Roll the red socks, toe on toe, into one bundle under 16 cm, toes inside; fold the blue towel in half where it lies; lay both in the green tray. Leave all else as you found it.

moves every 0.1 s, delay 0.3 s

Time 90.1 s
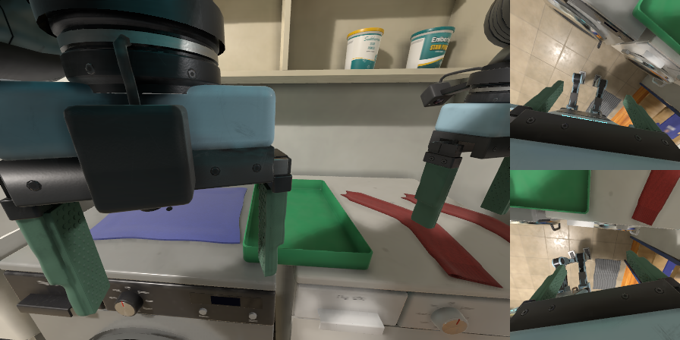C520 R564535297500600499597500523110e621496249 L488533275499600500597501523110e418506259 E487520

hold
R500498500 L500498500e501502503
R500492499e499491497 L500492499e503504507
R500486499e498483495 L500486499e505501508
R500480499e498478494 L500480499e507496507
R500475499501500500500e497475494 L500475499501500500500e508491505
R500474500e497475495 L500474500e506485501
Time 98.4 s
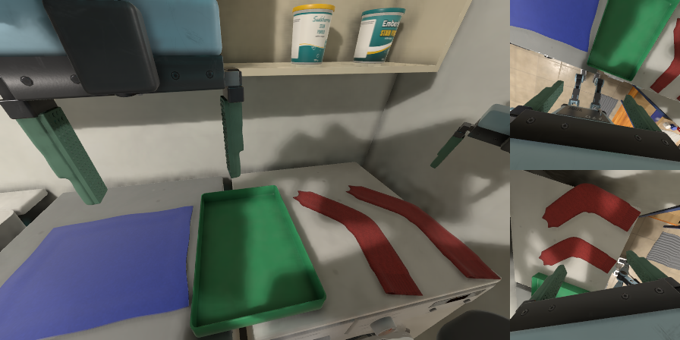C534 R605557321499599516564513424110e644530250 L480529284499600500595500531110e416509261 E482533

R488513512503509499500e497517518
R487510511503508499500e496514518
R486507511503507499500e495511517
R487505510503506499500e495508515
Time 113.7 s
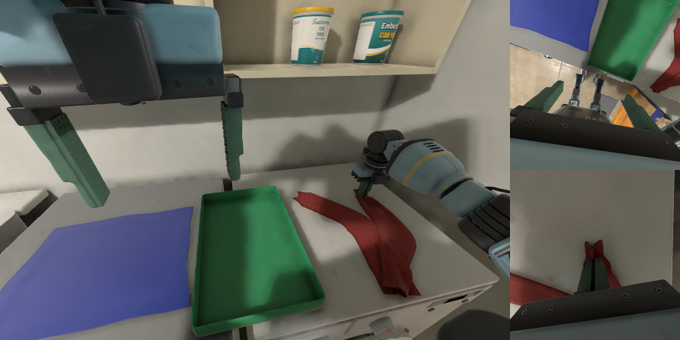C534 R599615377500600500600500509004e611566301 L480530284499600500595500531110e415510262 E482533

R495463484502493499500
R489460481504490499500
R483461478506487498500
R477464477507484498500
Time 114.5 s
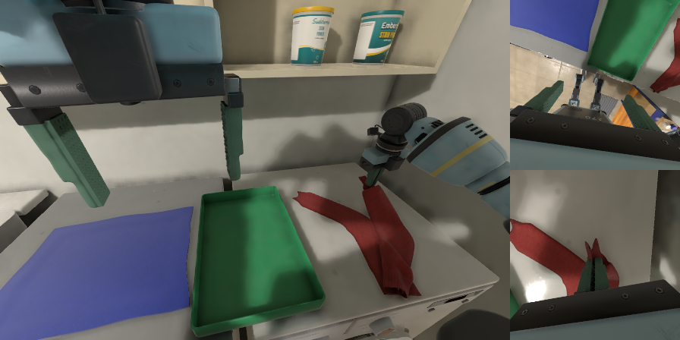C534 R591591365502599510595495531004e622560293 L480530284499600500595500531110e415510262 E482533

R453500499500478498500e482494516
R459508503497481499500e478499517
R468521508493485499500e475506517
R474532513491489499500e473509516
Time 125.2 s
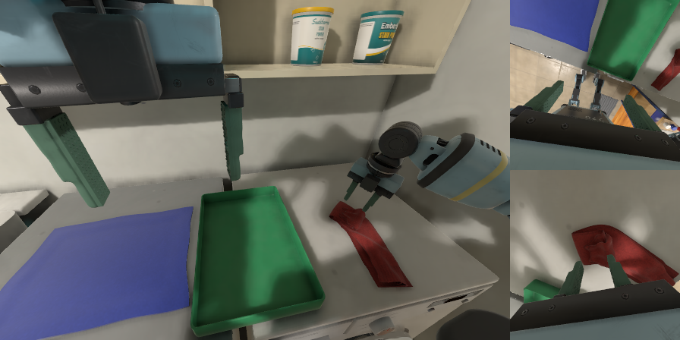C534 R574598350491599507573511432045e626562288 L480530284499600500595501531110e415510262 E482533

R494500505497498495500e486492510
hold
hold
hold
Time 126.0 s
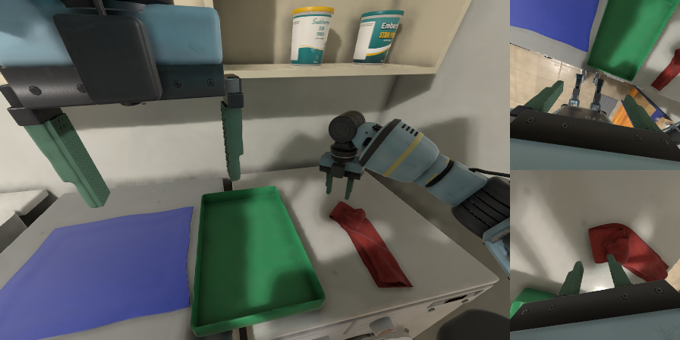C534 R565598357511599491578486439045e607560304 L480530284499600500595501531110e415510261 E482533

R503526498
R503527499501502500500
R502525499501502500500
R502521499500502500500
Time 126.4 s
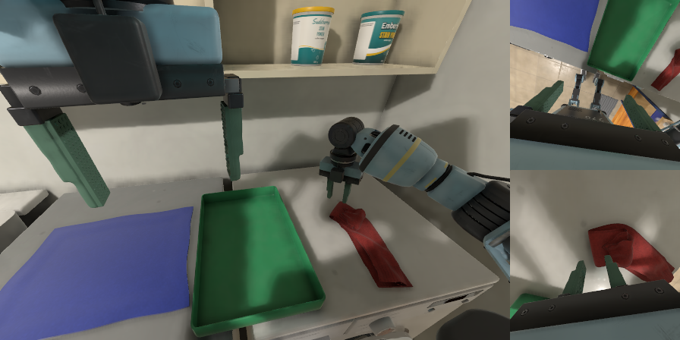C534 R566603357510599491576486437036e608561304 L480530284499600500595500531110e415510261 E482533

R501515500
R501511500
R500508500
hold
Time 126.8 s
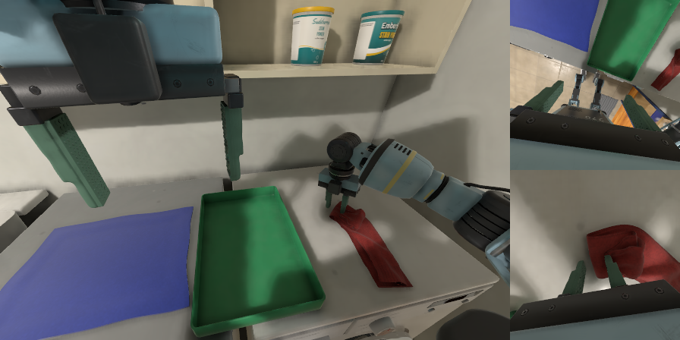C534 R567613357510599491575486435036e609565302 L480530284499600500595500531110e415510261 E482533

hold
R501504500
hold
hold
hold
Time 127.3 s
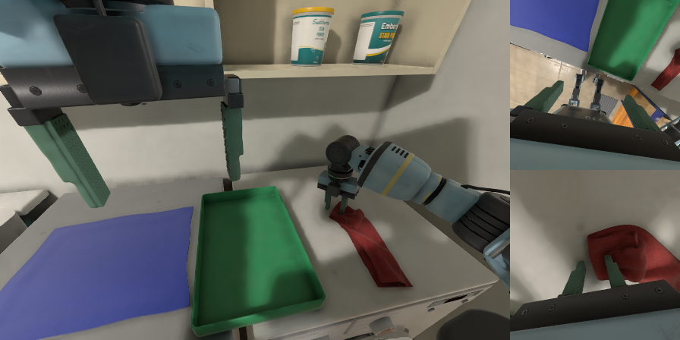C534 R567614357511599491575486435036e609566302 L480530284499600500595500531110e415510262 E482533

R501503499500500501493
hold
R500504500500500501492
R501504500
R501504499500500500490
R501503499500500500490
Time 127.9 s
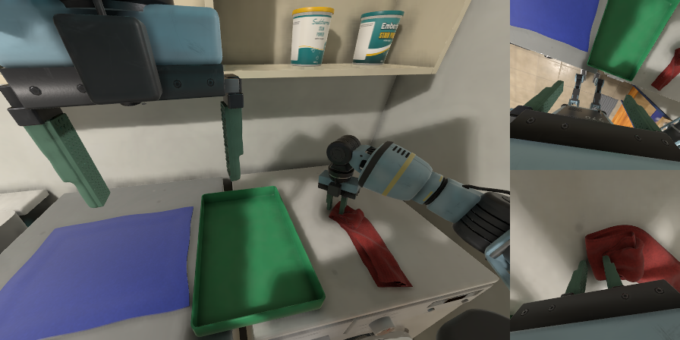C534 R567614357510599491575486435029e609566302 L480530284499600500595500531110e415510262 E482533

R500504499500500501495
R500504499
hold
R501504499
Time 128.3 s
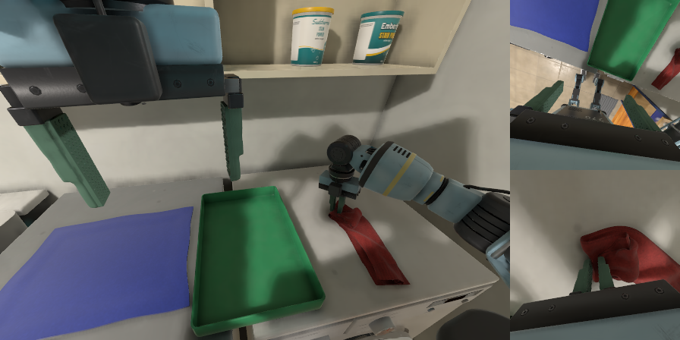C534 R567614357511599491574485435013e610566302 L480530284499600500595500531110e415510262 E482533

hold
R501504499500500500495
hold
hold
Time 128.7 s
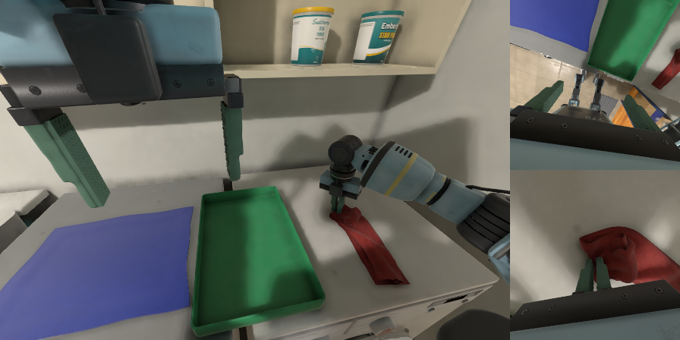C534 R568614356510599491574486435007e610566301 L480530284499600500595500531110e415510262 E482533

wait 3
R500503500500500501511
R499502500500500501526
R499501500
R499500501500500500524
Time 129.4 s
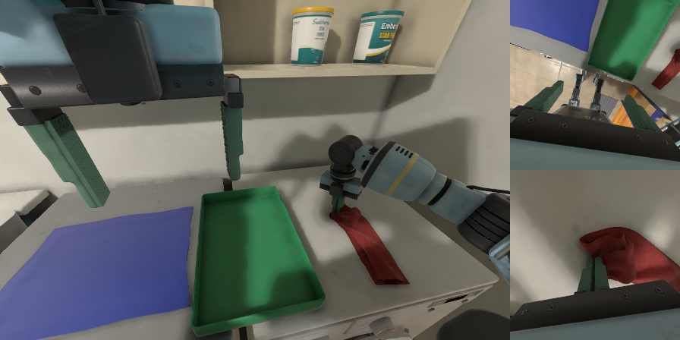C534 R568614356511599491574486434003e610566301 L480530284499600500595500531110e415510262 E482533

R499499501
R498499501500500500509
R498499501
R498499501
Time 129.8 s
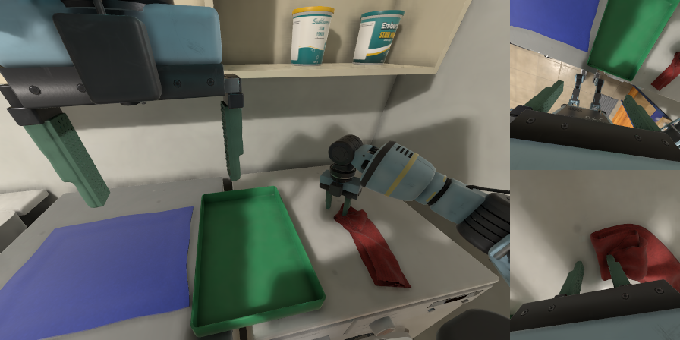C534 R567614356510599491574487434044e610566301 L480530284499600500595500531110e415510262 E482533

hold
hold
R500500501
hold
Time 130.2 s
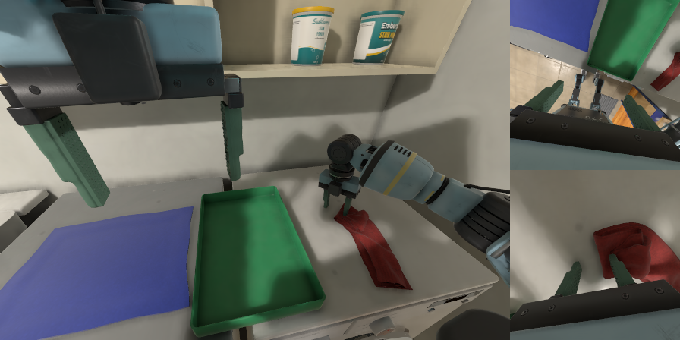C534 R567613357510599491574486434052e610566302 L480530284499600500595500531110e415510261 E482533

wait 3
R500500500
R500497500
R500493500
R501488499
R503485497
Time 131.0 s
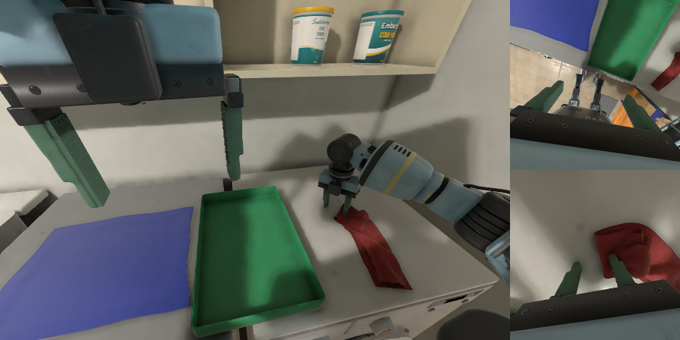C534 R567613357510599491574487434052e609566302 L480530284499600500595500531110e415510261 E482533

R506486494
R508489493
R508492493
R506495495
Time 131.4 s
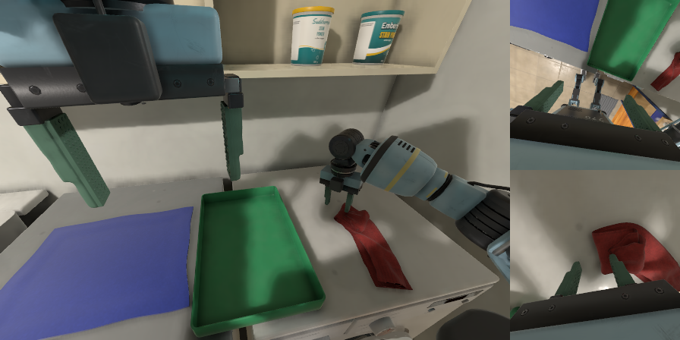C534 R567609356510599491574487434052e610564302 L480530284499600500595500531110e415510261 E482533

R503498497
hold
hold
hold
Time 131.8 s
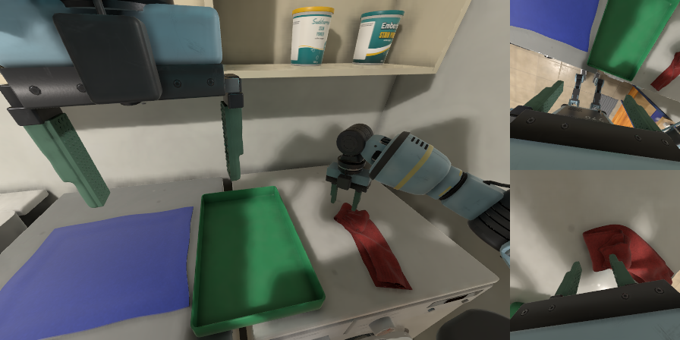C534 R570605354510599491574487434052e613563300 L480530284499600500595500531110e415510262 E482533

R501506500500499500500
R502515500500497500500
R503521499499497500500
R503520499499497500500
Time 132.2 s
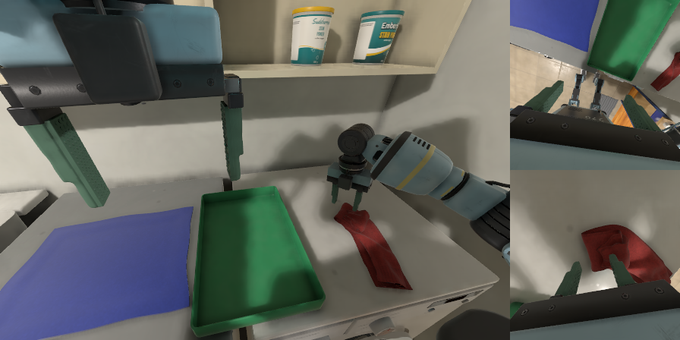C534 R571605353510599491574487435052e614563299 L480530284499600500595500531110e415510261 E482533

R502516499
R501511499
R500508500
R500506500500499500500
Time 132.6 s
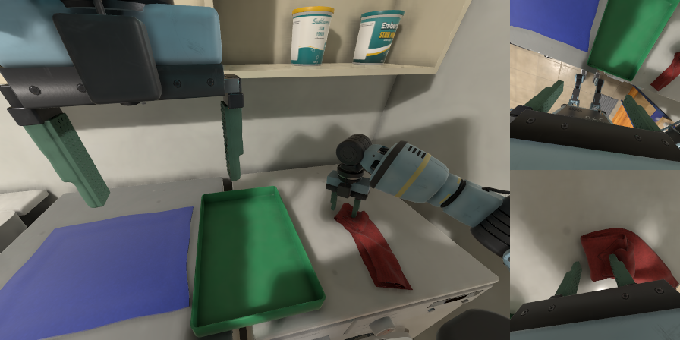C534 R572613353510599491577486438052e614565298 L480530284499600500595500531110e415510261 E482533

R501504500
hold
hold
hold
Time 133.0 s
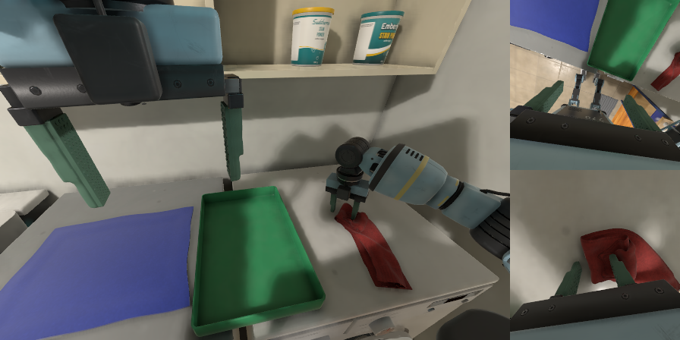C534 R572614353511599491578486439052e614566299 L480530284499600500595500531110e416510262 E482533

hold
R501504500
R501503499500500500490
hold
R501504499501500501486
hold
R500504500500500501488
R501504500
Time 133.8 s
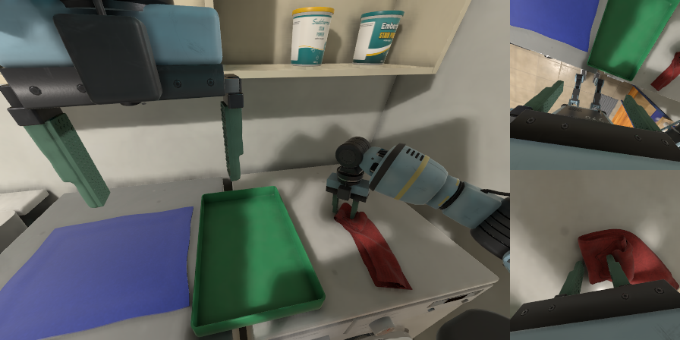C534 R572614353511599491578485439042e614566298 L480530284499600500595500531110e415510262 E482533

R501504500500500500489
R501504499
R500505499500500501487
R501505499
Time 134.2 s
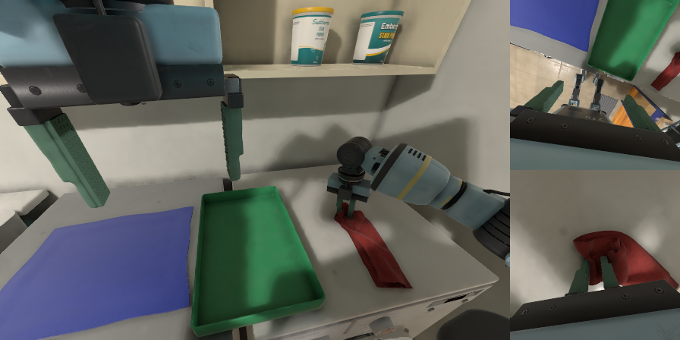C534 R573613353511599491578486439021e615566298 L480530284499600500595500531110e415510262 E482533

R502504499500500500500
hold
hold
R501499498500502501500
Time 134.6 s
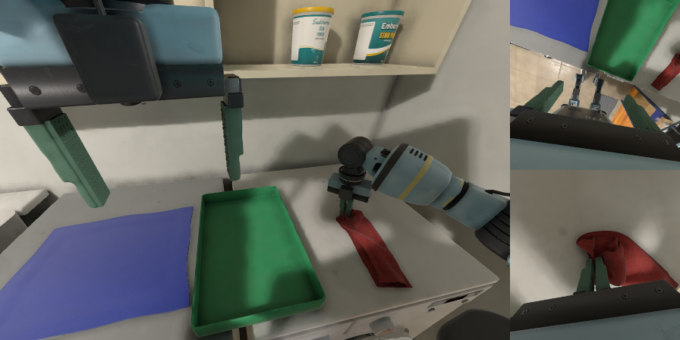C534 R573613352510599491578486439005e616566298 L480530284499600500595500531110e416510262 E482533

R502493496501503502500
R503483494502505504500
R503473491503508505500
R503468488506513506500
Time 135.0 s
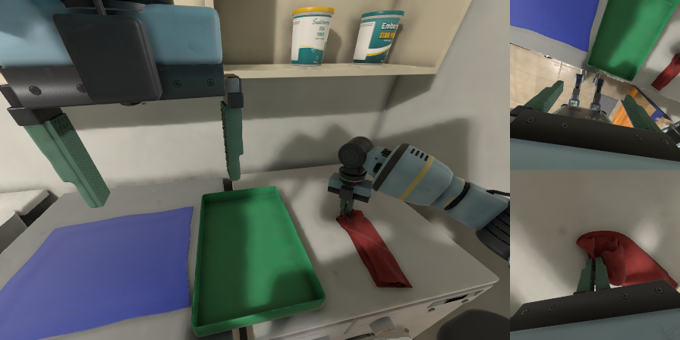C534 R573613352511599491578486438005e616565297 L480530284499600500595500531110e416510262 E482533

R504468485509518506500
R506471481512522505500
R507476478513526505500
R508486476511529506500
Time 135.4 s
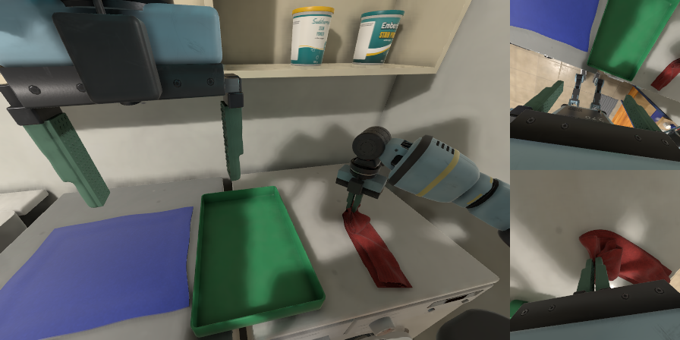C534 R574603348503600496569495428004e622562292 L480530284499600500595500531110e415510261 E482533

R508497475508529507500
R508508475506528508500
R507517477504525508500
R506523481502518507500
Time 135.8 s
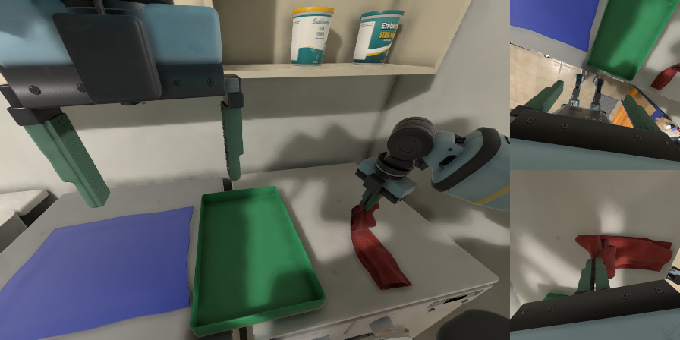C534 R577593339498599514538514409004e633555280 L480530284499600500595500531110e415510262 E482533

R505526485501512505500
R504526489501508504500
R503525491501506503500
R502519493500504502500
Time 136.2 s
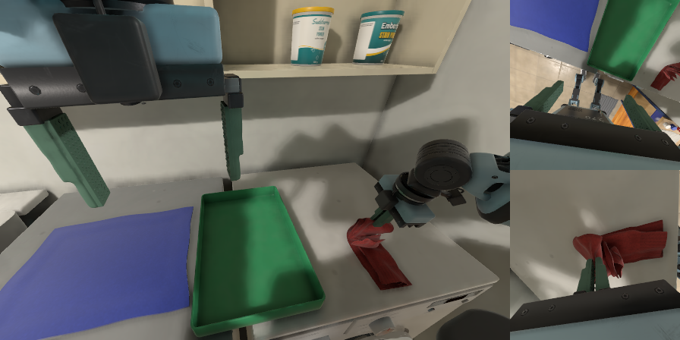C534 R580598330494597522505522403004e641548266 L480530284499600500595500531110e415510262 E482533

R502512496500502501540
R501505498500501500540
R501501499500501500540
R500500500500500500527
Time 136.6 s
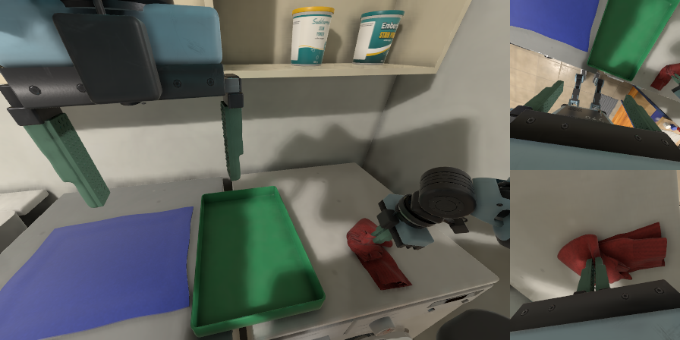C534 R581609325492597524492523403004e643545261 L480530284499600500595500531110e415510262 E482533

hold
hold
hold
hold
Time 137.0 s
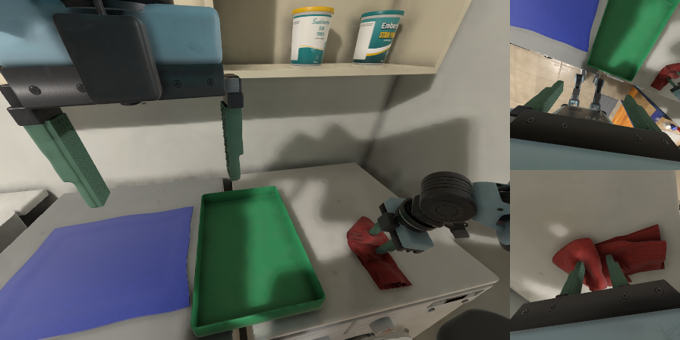C534 R582610325492597524491524403045e643544260 L480530284499600500595500531110e415510261 E482533

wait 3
R500495500
R500489500
R500481500
R500475500500500500505
R499474502498497499500
